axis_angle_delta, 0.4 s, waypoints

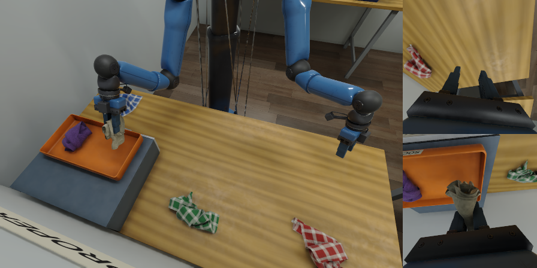R 434 -545 285, 48 -23 -85, 38 92 -3, 19. L 629 325 173, 31 6 -95, -43 90 -8, 44. Base. Camera 900 -262 885, -54 5 -84, 16 99 -4

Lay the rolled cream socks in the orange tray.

right position: -3.5 -8.6 -3.8; rotation: 0.61 0.66 -0.44 10.2; gripper: 1.3
base: 0.0 0.0 0.0
